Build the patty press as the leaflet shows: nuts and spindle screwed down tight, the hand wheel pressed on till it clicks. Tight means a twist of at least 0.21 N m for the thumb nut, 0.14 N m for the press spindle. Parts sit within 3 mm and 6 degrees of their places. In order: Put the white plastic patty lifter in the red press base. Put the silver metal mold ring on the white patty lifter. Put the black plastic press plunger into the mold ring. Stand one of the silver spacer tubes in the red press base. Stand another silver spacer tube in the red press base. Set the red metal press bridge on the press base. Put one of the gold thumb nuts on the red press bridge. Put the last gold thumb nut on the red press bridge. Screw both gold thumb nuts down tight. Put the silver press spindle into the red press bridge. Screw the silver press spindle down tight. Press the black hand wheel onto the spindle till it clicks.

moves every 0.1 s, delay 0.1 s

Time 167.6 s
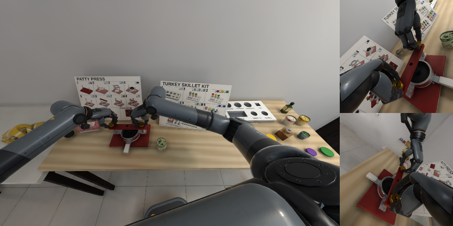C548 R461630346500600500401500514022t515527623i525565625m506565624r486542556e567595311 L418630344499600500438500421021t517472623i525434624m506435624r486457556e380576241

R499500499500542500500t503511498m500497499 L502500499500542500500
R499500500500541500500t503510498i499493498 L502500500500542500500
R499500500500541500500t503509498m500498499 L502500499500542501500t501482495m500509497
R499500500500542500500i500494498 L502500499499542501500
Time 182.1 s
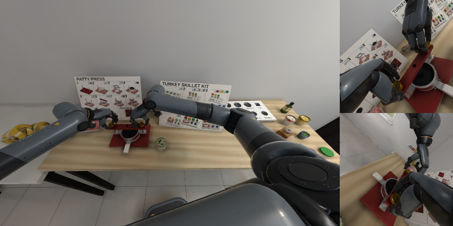C548 R461631346500600501404501471033t517522624i526571625m506571624r487540566e563584319 L418631344500600499477499403032t517478624i526429624m506429624r487460566e378574238

R500499501499458500500 L500500501500459500500
R500499501500458500500 L500500501500458500500
R500500500500461499500 L500501501500461500500
R500500500499476499500 L500501501500476501500
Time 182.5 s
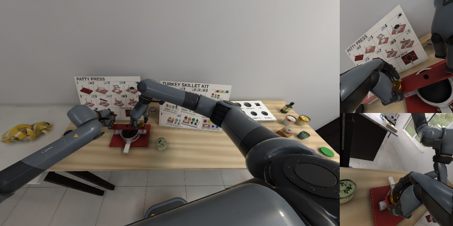C548 R461631346499600500439500421033t517522624i526571625m506571624r487540566e546579322 L418631345501600500538500408032t517478624i526429624m506429624r487459566e384585242

R500499500 L499500500500491501500
R500499499500499500500
L501499499
hold
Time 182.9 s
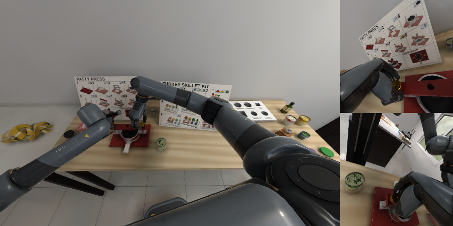C548 R461631346499600500451499413033t517522624i526571625m506571624r487540566e544578322 L418631345501600501551500414032t517478624i526429624m506429624r487459566e385587244

hold
Rt500505500i500496500m500496500 Lt500495500i500503500m500505500
hold
R501500500t500505500i500496500m500496500 L500500500
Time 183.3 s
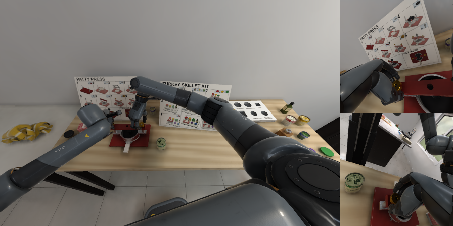C548 R461631346500600500451499413031t517523624i526571625m506571624r487540566e544578322 L418631345501600500551500414031t517477624i526429624m506430624r487459566e385587244

Rt500499500i500496500m500496500 Lt499501500i500503501m500500501
R500500500t501506498i500498499m500498499 Li500503501m500499500
Rt502519494i499492497m500493497r500501498 Li500504500
Rt504530489i499487496m500489495r500500497 Lt501488497i500504498m500507497r500500499
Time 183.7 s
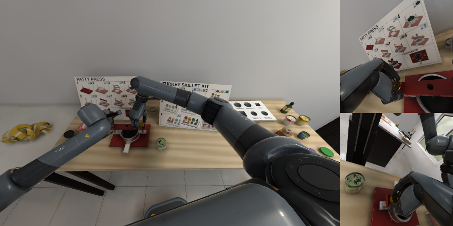C548 R461631346500600500451499413024t517526623i525567624m506566624r487540566e544578322 L418631345500600501551500414026t517475624i525433625m506432625r487459566e385587244

Rt503531489i499486496m500487495 Lt502478494i499508497m500511496r500500497
Ri499485496m500487495r500500497 Lt501486497i500504499m500507498
Ri499484495r500500497 Lt501485496i500504499m500507498r500500497
Rt504527490i499486496 Lt501483495i500506498m500509497r500500497
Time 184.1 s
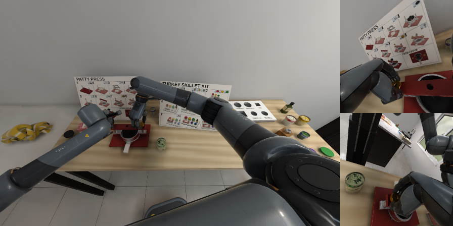C548 R461631346500600500451499413021t516528623i525566624m506566624r487540563e544578322 L418631345500600500551500414022t517473623i525435624m506433624r487459564e385587244

R499499498t504525491i499488496m500489496r500500497 L500498499
Rt503522493i499489497m500490497 Lr500500497
Rt503521493i499490497m500491497r500501497 Lt502483495m500510496
Rt503519494i499491497m500492497 Lt502480494i499508498m500511496r500499497
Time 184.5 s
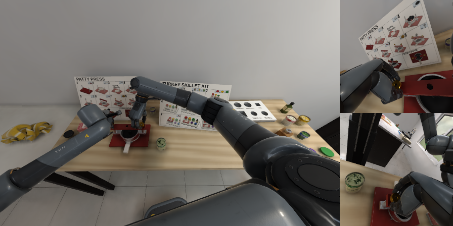C548 R461631346500600500451499413021t516528623i525566624m506566624r487540560e544578322 L418631344500600500551500414021t517472623i525435624m506433624r487459561e385587243

Rt503518495i499492498r500501498 Lt502478493i499509498m500512496
R500499499500509500500t503517495m500493497r500501499 L500498499500509500500r500499498
R499499498500526500500r500501499 L500498499500526501500t502479493r500499498
R499499498500538500500r500501499 L499498499500538501500t502480494i499507498
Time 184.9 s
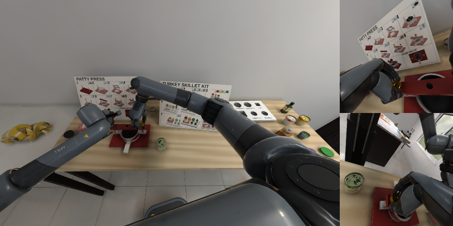C548 R461631346500600500442500419022t516528623i525566624m506566624r487542557e549580321 L418631344500600500541500409021t517472623i525436624m506433625r487458557e383584241

R500499498500541500500t502518495 L499498498501541500500t501481494i500506498m500510496r500499499
R499499498500541501500t503519495 L499498499501541500500t501483495
R499499498500541501500t503519494i499491497m500492497 L499498499501542500500t501484495i500505498m500509496
R499499498500542501500 L499498499501542500500
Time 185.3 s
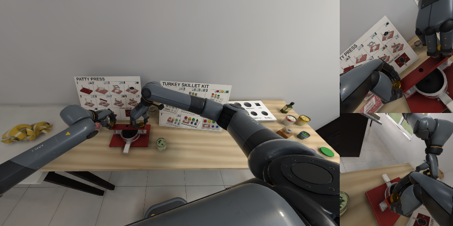C548 R461631346501600500408501460022t516527623i525565624m506566624r486543556e561584319 L418631344500600499489499401021t517472623i525435624m506434625r486457556e379576237

R498499498500542501500 L498498500501541500500t501485496m500509497
R498499498500541501500t504520494i499492498 L498498500501541500500t501483495i500506498
R498499499500541501500 L499498500501541500500t500481494i499508498m500510496
R498499499500541500500 L500498500500542500500
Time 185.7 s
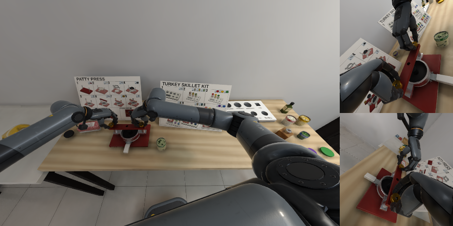C548 R461631346500600499402500522021t515528623i525565624m506566624r486543556e569590314 L417631344499600500432499426021t518472623i525434624m506434624r486457556e378570242

R498499499501542500500 L500498501500542500500
R498499500501542500500 L500498501500542500500
R498499500500542500500 L500499501500542500500
R498499500500542500500 L501499501500542500500
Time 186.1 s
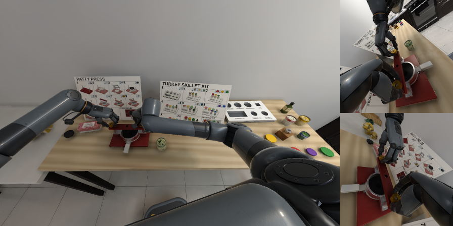C548 R461631346500600499434500575021t515528623i525565624m506566624r486543556e565599308 L417631344499600500402499480021t517472623i525435624m506434624r486457556e384572256

R499499500501541500500t505519494 L501499500500542500500
R499499500501532500500 L501499500500533500500
R499499500501516499500 L502499500500516500500t500482495i500507498
L502499500
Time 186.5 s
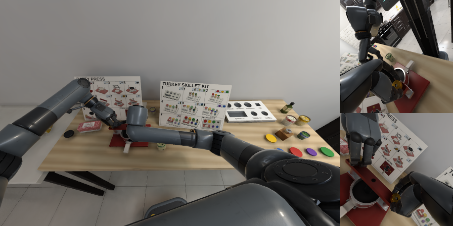C548 R461631346499600500488500599021t516528623i525565624m506566624r486543556e551605304 L417631344500600500408500539021t517472623i525435624m506434624r486457556e394572270

Le500496502
hold
hold
hold
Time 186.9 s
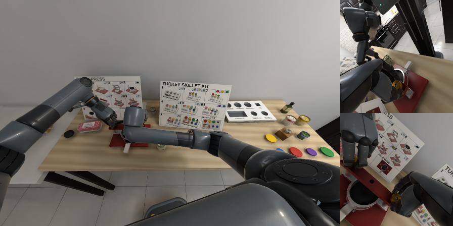C548 R461631346500600500489500599021t516528623i525565624m506566624r486543556e550605304 L417630344500600500408500540021t517472623i525435624m506434624r486457556e394571271

R499499500500500500500t502509498i500496499m500496499 Lt500491497i500503499m500505498
Rt499500500i500499500m500499500 L502499500500501500500t501500500i500501500m500501500
Rt500499500i500501500m500501500 Lt500501500i500499500m500499500
R500499500500497500500t500499500i500502500m500501500e503496504 L501499500500497500500t500501500i500498500m500498500
R500499500500482499500t501499500i500502500m500502500 L500500500500482500500t499501500i500497500m500497500
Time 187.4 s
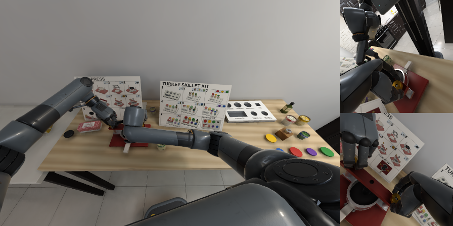C548 R460631346500600500489500599025t515526623i525567625m506568624r486543556e550605304 L417630344500600500408500540025t518475624i525434624m506433624r486457556e394571271

R501500500500467499500t501498500i500503500m500502500 L500500499499467500500t499502500i500497500m500497500
R502500499500460500500t500498500 L500499498499460499500i500497500m500497500
R502500499500458500500 L501498499500458499500t500502500i500498500r500501503
R501500500500458500500t500499500i500501500r500499503 L501499499500458499500r500501505e479495464
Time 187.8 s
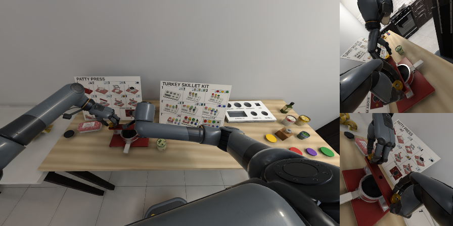C548 R461631346501600500437500578030t516523623i526570624m506570624r486543556e563600308 L417630344499600499401499484031t517477624i526430624m506429624r486457557e385573257

R501500500500458500500i500501500m500501500r500498506 L501500499500459499500t500501500m500499500r500501505
R501500501500458500500t501499500i500501500r500498508 L500501500500459499500i500499500r500501505
R501500501500459500500i500501500m500501500 L500500500500459499500r500501505
R501499501499459500500i500501500r500500504 L501500499500459500500r500501505
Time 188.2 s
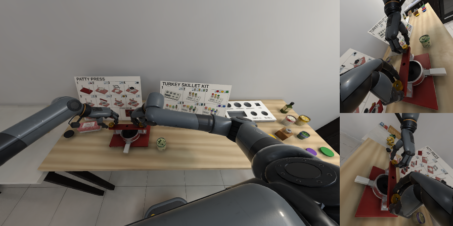C548 R461631346501600501406501533031t516523623i526571625m506571624r487540563e569593312 L417630344500600499424499435032t517478624i526429624m506429624r487459563e379570247

R501499501499458500500 L502500499500459499500
R501499501500458500500r500500502 L502501500500459499500
R501500501500458500500 L502501500500459499500
R500500501499458500500 L501501500500458500500
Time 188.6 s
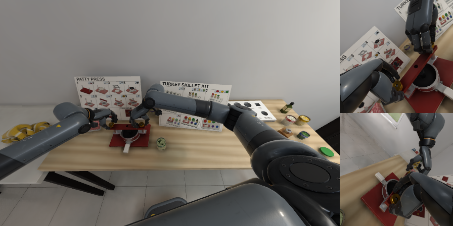C548 R461631346501600501404501471032t517522623i526571625m506571624r487540566e566584319 L418630344500600499477499403032t517478624i526429624m506428624r487460567e377570239

R500499501499458500500 L500501501500458500500
R500499501500458500500 L500501501500458500500
R500500501500461500500 L500501501499461501500
R500500500499476499500 L500501501500476501500
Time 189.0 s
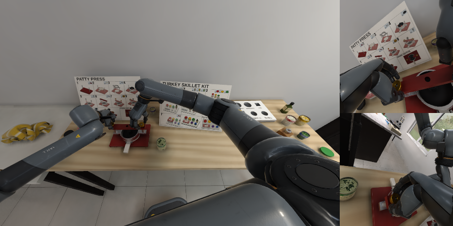C548 R461631346499600500445500416032t517522623i526571625m506571624r487540567e547578322 L418630345501600500545499411032t517478624i526429624m506428624r487460567e383583243

R500500500500492499500 L500500500500492501500
hold
R501499499
hold
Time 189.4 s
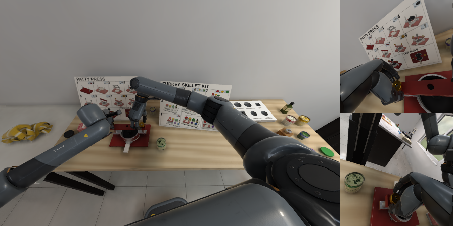C548 R461631346500600500451500413032t517522623i526571625m506571624r487540567e544577323 L418630345500600500551500414032t517478624i526429624m506428624r487460567e384584244

hold
R500501501 L500501501
R500501501 L500501501
hold
